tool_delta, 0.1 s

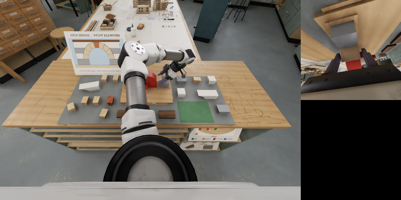R 62 548 556, -65 76 0, -1 0 -100, 64. Base. Head 0 55. Camera 633, 0 82 57, 100 0 0

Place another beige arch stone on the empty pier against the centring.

R498500497 B500500500
